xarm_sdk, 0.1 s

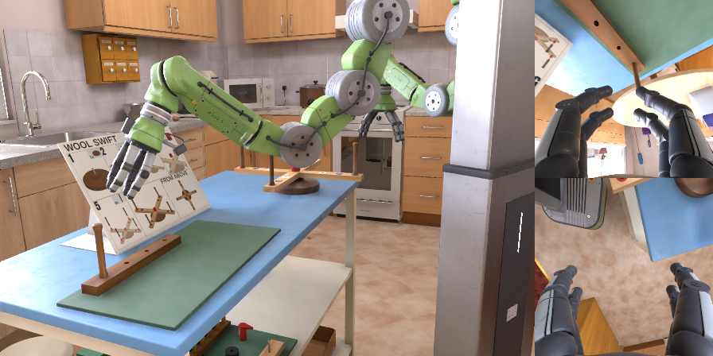R 454 -263 979, 1 3 -100, 97 23 2, 126, tips 18 -74 147, 18 74 147, -18 74 147, -18 -74 147. L 274 738 994, 1 52 -85, -99 14 7, 31, tips 18 24 147, 18 -24 146, -18 -23 146, -18 23 146. Base. Camera -626 1009 1209, 80 -56 -22, -58 -81 -3
right.set_servo_cartesian([454.1, -263.0, 978.8, 178.9, -1.4, 103.6])
right.set_gripper_position(850)
right.move_thumb(18.4, -73.8, 146.7)
right.move_index(18.4, 73.6, 146.7)
right.move_middle(-18.4, 73.6, 146.7)
right.move_ring(-18.4, -73.6, 146.7)
left.set_servo_cartesian([273.7, 738.3, 994.1, 175.4, 31.0, -100.4])
left.set_gripper_position(212)
left.move_thumb(18.3, 23.7, 146.7)
left.move_index(18.4, -23.8, 146.3)
left.move_middle(-18.4, -22.9, 146.1)
left.move_ring(-18.4, 23.3, 146.3)
base.move(0.0, 0.0, 0.0)

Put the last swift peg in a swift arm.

left.set_servo_cartesian([253.2, 761.7, 982.9, 177.7, 34.3, -90.7])
left.set_gripper_position(214)
left.move_thumb(18.3, 23.8, 146.7)
left.move_index(18.4, -23.7, 146.4)
left.move_ring(-18.4, 23.2, 146.1)
base.move(0.1, -0.1, 0.0)
